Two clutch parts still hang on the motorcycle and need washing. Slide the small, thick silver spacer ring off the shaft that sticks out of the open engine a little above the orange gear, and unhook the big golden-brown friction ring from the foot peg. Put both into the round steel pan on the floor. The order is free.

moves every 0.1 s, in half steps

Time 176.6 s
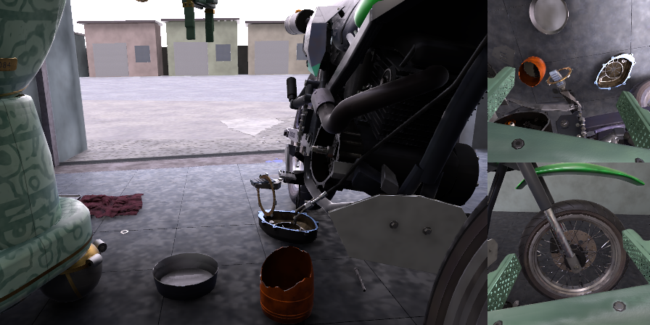C514 R448480311600507497499474403110e328474343 L472480512500600500528500596110e422436563

hold
L500506502500502498500
L504516504500504496500
L511532509497508492500
R498498500 L517550515495512488500
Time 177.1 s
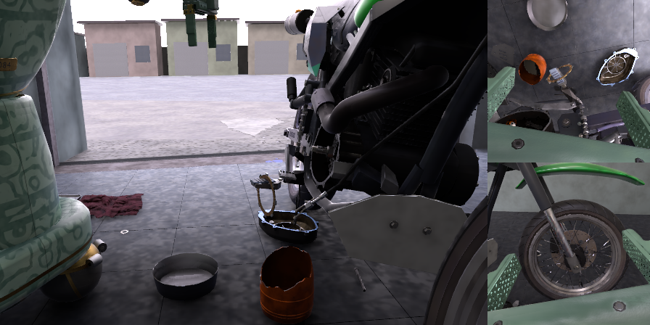C514 R449480311600507497499474403110e328474343 L474486514504600499533500594110e419439563

L521568519495516484500
L526580520495518480500
L528586522494520478500e433602455
L528588522494522476500e432606441
L528590520494522476500e437596432
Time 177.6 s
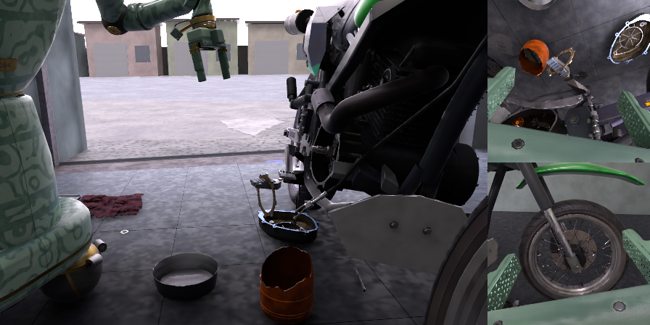C514 R448480311600508497499474403110e328474343 L480508519521597491549497587110e404461554

L528590520494522476500
L526588520494522474500
L524588520494522474500
L521590519494524474500e474548442
L521588519494524474500e486542449
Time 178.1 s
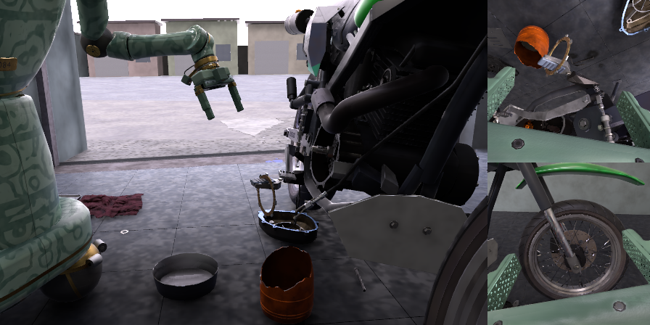C514 R448480311600507497499474403110e328474343 L487533524537590479566490574110e394478537

L519586519494522476500e497534458
L515584517494522476500e508528465
L513582515494522474500e516526471
L511582515494522474500e526526472
L509576515494522478500e534524473
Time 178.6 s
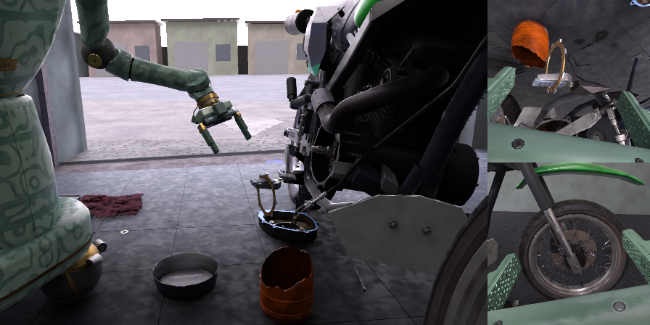C514 R448480311600507497499474403110e328474343 L491556527550579464577479560110e397485529

L505566514495518480500
L503550510497514484500
L503532508499510490500
L500516506500506494500
hold
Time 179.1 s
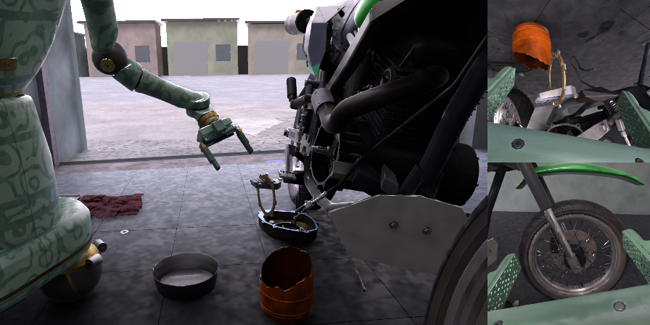C514 R448480311600507497499474403110e328474343 L491566529553572456581472552110e406489524

hold
L500498500
hold
L502500498500500500460
L508500493500502502460
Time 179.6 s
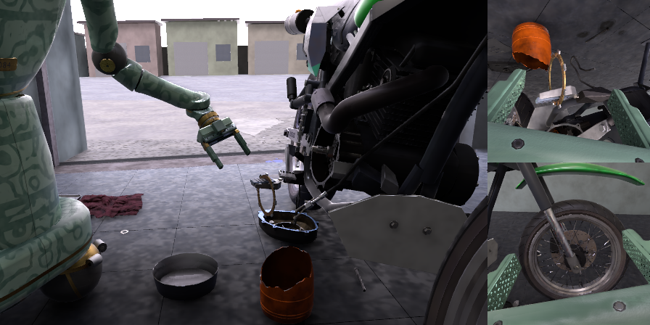C514 R448480311600507497499474403110e328474343 L491566528553572456581472552074e406490524

L515502485500504502460
L528504472498508504478
L541506461496512506500
L551508452496516506500
L552510448498516506500
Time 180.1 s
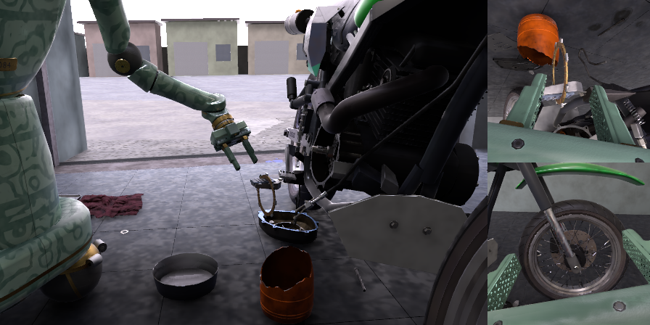C514 R448480311600507497499474403110e328474343 L502568519545573449587477544048e417490523

L549514450498514506500
L539520459498510504500
L528526468498506502500
L516530475
L511528479
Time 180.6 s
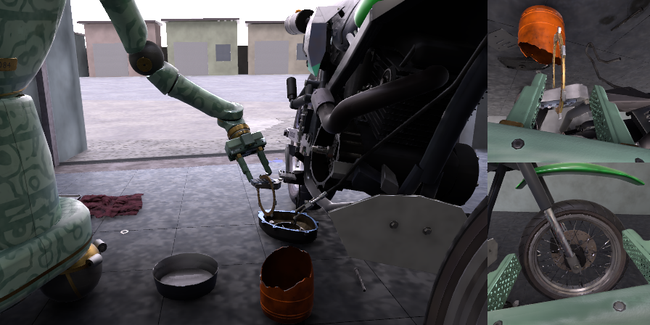C514 R448480311600507497499474403110e328474343 L510574509539574445590480538048e433490518

L507524483
L505518490502500500500
L504512496502500500460
L502502498500500500460
L500498500500500500460
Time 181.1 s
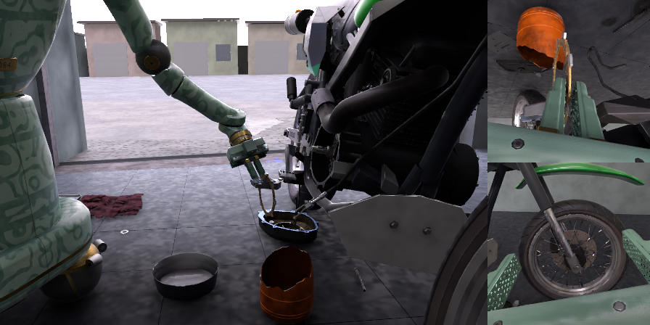C514 R448480311600507497499474403110e328474343 L511577507539574445590480538005e439490515

hold
hold
hold
hold
L498494502
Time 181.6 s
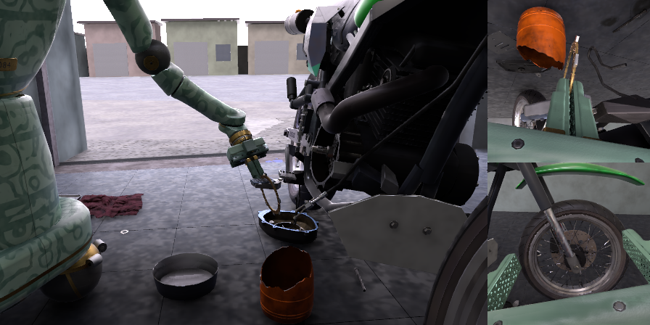C514 R448480311600507497499474403110e328474343 L511577507539574446590480538002e438490515

L498488502
L492480503
L484474499
L467472492498502500500
L453474483
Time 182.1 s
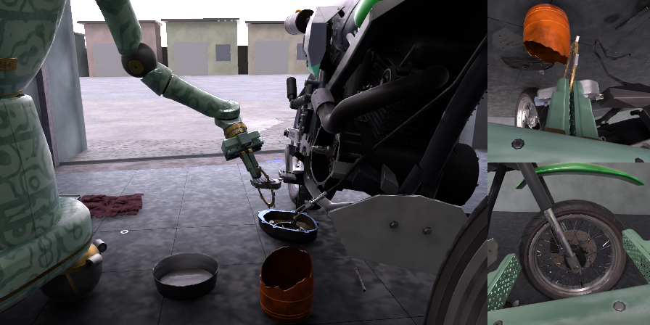C514 R448480311600507497499474403110e328474343 L506572507539574446591480537002e428492518

L440482474500502500500
L432488471
L434496471504506498500
L442506474510512497500
L452518477516520495500
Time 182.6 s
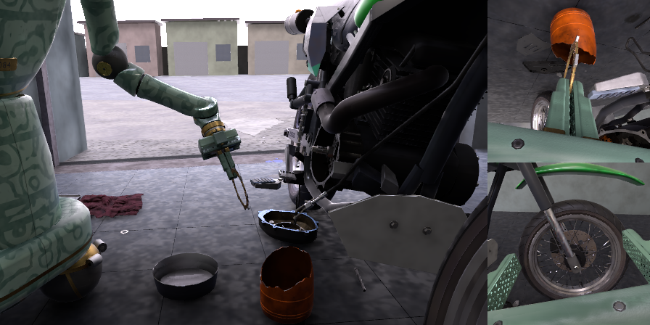C514 R448480311600507497499474403110e328474343 L490571500537577448592477530002e408492519

L460526479520524495500
L467532482522526494500
L469534486524528494500e489506483
L467534486526528494500e489506483
L469534484526528492500e487504485
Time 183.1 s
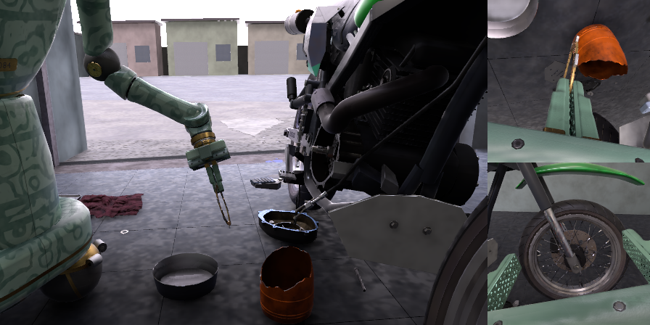C514 R448480311600507497499474403110e328474343 L481580495529586457595468500002e404493515

L469532486526530492500
L469534486526530494500
L471532486526528494500
L471532486526528492500
L471532486526528492500
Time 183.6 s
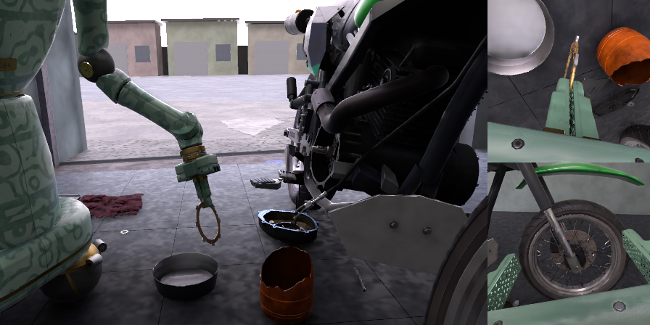C514 R448480311600507497499474403110e328474343 L473589491525592471588466466002e401494512

L471532486526528494500
L471532488526528494500
L471532486526528492500
L471532486526528492500
L473530486524526494500
